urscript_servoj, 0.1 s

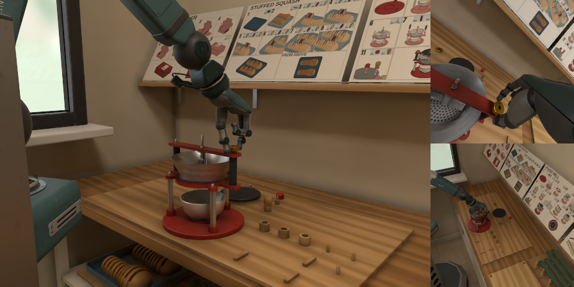R joints 54 6 127 10 0, 349 -370 226, 0 0 -100, 59 -81 0, 17, tips 8 25 125, 22 69 126, 6 44 71. Torso joints 650. Base. Camera -472 -365 382, 98 4 -18, 4 -100 0
servoj([0.9395, 0.0975, 2.2205, 0.1802, 0.0004])
rq_move(210)
set_thumb([0.008, 0.025, 0.125])
set_index([0.022, 0.069, 0.126])
set_middle([0.006, 0.044, 0.071])
set_torso([0.650])
set_base([0.000, 0.000, 0.0000])

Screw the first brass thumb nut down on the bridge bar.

rq_move(240)
set_thumb([-0.002, 0.033, 0.125])
set_index([0.032, 0.061, 0.125])
set_base([0.000, 0.000, 0.0004])
